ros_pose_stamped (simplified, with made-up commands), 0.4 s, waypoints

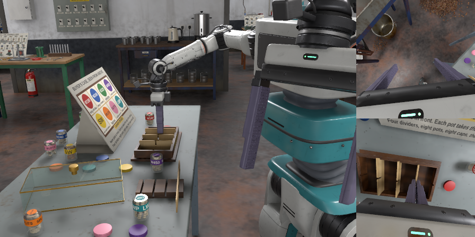R 339 -540 50, 0 0 -100, -35 -94 0, 3. L 366 424 321, 26 15 -95, 50 -87 0, 128. Base. Camera 615 782 539, -24 -92 -31, -96 27 -3
right_pose: {position: {x: 0.3392, y: -0.5403, z: 0.0502}, orientation: {x: 0.984, y: -0.179, z: 0.001, w: 0.001}}
right_gripper: {position: 0.0030}
left_pose: {position: {x: 0.3657, y: 0.4237, z: 0.3213}, orientation: {x: -0.956, y: -0.254, z: -0.145, w: 0.040}}
left_gripper: {position: 0.1280}
base: {forward: 0.0000, left: 0.0000, turn_left: 0.000}

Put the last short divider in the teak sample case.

right_pose: {position: {x: 0.3393, y: -0.5402, z: 0.0450}, orientation: {x: 0.984, y: -0.179, z: 0.001, w: 0.001}}
right_gripper: {position: 0.0160}
left_pose: {position: {x: 0.3656, y: 0.4238, z: 0.3213}, orientation: {x: -0.956, y: -0.254, z: -0.145, w: 0.040}}
